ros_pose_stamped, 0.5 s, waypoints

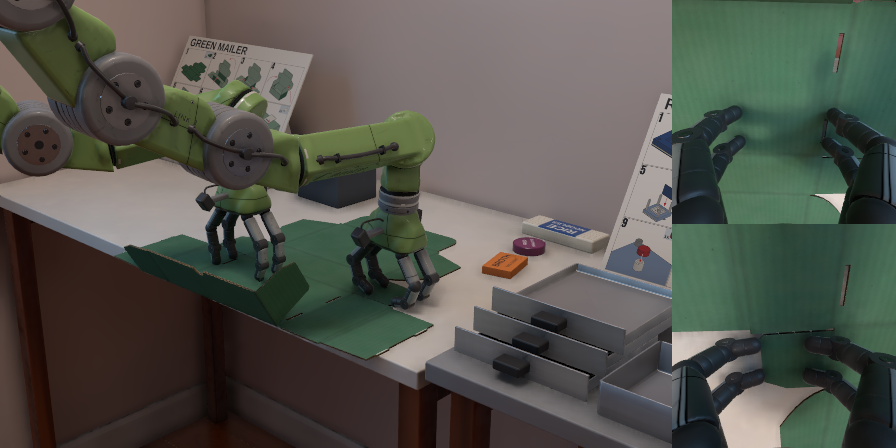R 624 -234 780, 0 10 -100, -2 99 10, 39, tips 18 -28 130, 18 27 131, -18 26 131, -18 -28 131. L 544 9 797, 0 -1 -100, -3 100 -1, 88, tips 19 52 146, 18 -52 147, -18 -52 147, -18 52 147. Base. Camera -405 -1138 1373, 67 66 -33, 70 -71 -1
right_pose: {position: {x: 0.6239, y: -0.2344, z: 0.7805}, orientation: {x: -0.012, y: 0.999, z: 0.050, w: 0.001}}
right_gripper: {position: 0.0389}
right_thumb: {thumb_x: 0.0184, thumb_y: -0.0282, thumb_z: 0.1304}
right_index: {index_x: 0.0184, index_y: 0.0268, index_z: 0.1307}
right_middle: {middle_x: -0.0184, middle_y: 0.0264, middle_z: 0.1306}
right_ring: {ring_x: -0.0184, ring_y: -0.0279, ring_z: 0.1307}
left_pose: {position: {x: 0.5438, y: 0.0088, z: 0.7968}, orientation: {x: -0.013, y: 1.000, z: -0.006, w: 0.002}}
left_gripper: {position: 0.0877}
left_thumb: {thumb_x: 0.0185, thumb_y: 0.0518, thumb_z: 0.1464}
left_index: {index_x: 0.0184, index_y: -0.0519, index_z: 0.1467}
left_middle: {middle_x: -0.0184, middle_y: -0.0521, middle_z: 0.1466}
left_ring: {ring_x: -0.0184, ring_y: 0.0522, ring_z: 0.1465}
base: {forward: 0.0000, left: 0.0000, turn_left: 0.000}

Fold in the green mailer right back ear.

right_pose: {position: {x: 0.6246, y: -0.2298, z: 0.7898}, orientation: {x: -0.012, y: 0.999, z: 0.052, w: -0.001}}
right_gripper: {position: 0.0253}
right_thumb: {thumb_x: 0.0184, thumb_y: -0.0255, thumb_z: 0.1306}
right_index: {index_x: 0.0184, index_y: 0.0269, index_z: 0.1308}
right_ring: {ring_x: -0.0184, ring_y: -0.0253, ring_z: 0.1306}
left_pose: {position: {x: 0.5411, y: 0.0103, z: 0.7812}, orientation: {x: -0.014, y: 1.000, z: 0.000, w: 0.001}}
left_gripper: {position: 0.0936}
left_thumb: {thumb_x: 0.0184, thumb_y: 0.0507, thumb_z: 0.1467}
left_index: {index_x: 0.0184, index_y: -0.0589, index_z: 0.1473}
left_middle: {middle_x: -0.0184, middle_y: -0.0514, middle_z: 0.1466}
left_ring: {ring_x: -0.0184, ring_y: 0.0503, ring_z: 0.1474}
base: {forward: -0.0001, left: -0.0001, turn_left: 0.000}
